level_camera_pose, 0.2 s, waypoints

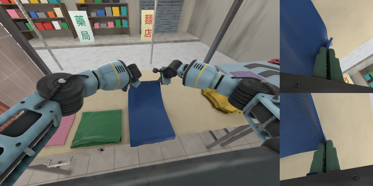R 149 441 575, -19 82 55, -5 -56 83, 3. L -63 445 539, -14 82 55, -72 -47 52, 3. Base. Head -8 45. Camera 1396, 0 71 71, 100 0 0
R537610394481582555495444583003 L484611385486582555428453552003 B500500500 E500500

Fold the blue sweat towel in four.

R537607396481582555495444583000 L484609387486580559426452548005
